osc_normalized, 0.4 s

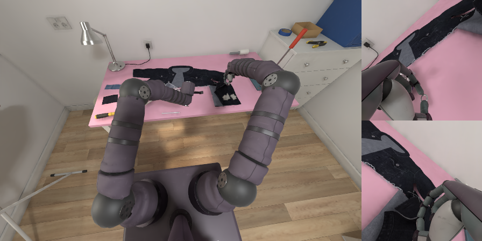R 749 -444 130, 0 0 -100, 100 0 0, 0, tips 16 33 121, 19 46 123, 7 37 66, -9 37 58, -23 36 52. L 692 -141 47, 0 0 -100, -100 6 0, 3, tips 16 -27 122, 16 -56 123, 7 -36 68, -9 -35 59, -22 -34 54. Camera 44 -11 774, 54 -7 -84, -12 -99 0

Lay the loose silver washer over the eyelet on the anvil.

[0.000, 0.000, 0.000, 0.000, 0.000, 0.000, 1.00, 0.000, 0.000, 0.000, 0.000, 0.000, 0.000, 0.000, 0.000, 0.000, 0.000, 0.000, 0.000, 0.000, 0.000, 0.000, 0.033, 0.586, 0.000, 0.010, -0.010, 0.052, 1.00, 0.000, 0.000, 0.000, 0.000, 0.000, 0.000, 0.000, 0.000, 0.000, 0.000, 0.000, 0.000, 0.000, 0.000, 0.000]
